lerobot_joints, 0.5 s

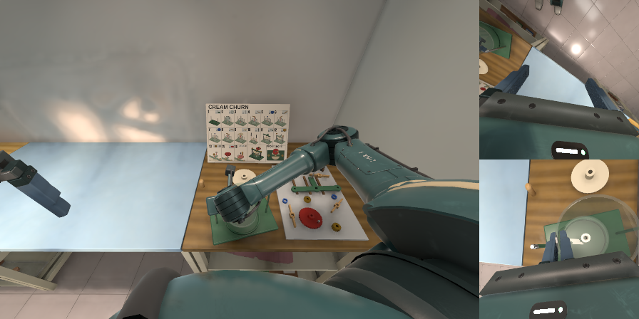R joints 74 36 -102 129 -149 92 109, 408 -120 982, 58 -9 -81, -19 -98 -2, 7. L joints 113 57 -84 122 -65 104 -110, 339 214 1230, 0 0 -100, 0 100 0, 110. Torso joints 504. Base. Camera 106 -35 1440, 69 -31 -66, -42 -91 0
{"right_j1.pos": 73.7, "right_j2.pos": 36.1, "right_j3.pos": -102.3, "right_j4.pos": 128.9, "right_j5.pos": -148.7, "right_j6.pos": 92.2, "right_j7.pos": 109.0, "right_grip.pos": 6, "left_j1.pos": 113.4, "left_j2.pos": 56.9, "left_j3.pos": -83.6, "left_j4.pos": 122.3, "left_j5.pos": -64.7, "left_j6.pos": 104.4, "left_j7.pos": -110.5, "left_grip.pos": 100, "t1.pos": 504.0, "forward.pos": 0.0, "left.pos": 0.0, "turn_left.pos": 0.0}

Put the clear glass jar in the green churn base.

{"right_j1.pos": 72.9, "right_j2.pos": 35.7, "right_j3.pos": -103.0, "right_j4.pos": 128.3, "right_j5.pos": -149.7, "right_j6.pos": 92.2, "right_j7.pos": 109.1, "right_grip.pos": 0, "left_j1.pos": 113.4, "left_j2.pos": 56.9, "left_j3.pos": -83.6, "left_j4.pos": 122.4, "left_j5.pos": -64.7, "left_j6.pos": 104.4, "left_j7.pos": -110.5, "left_grip.pos": 100, "t1.pos": 504.0, "forward.pos": 0.0, "left.pos": 0.0, "turn_left.pos": 0.0}
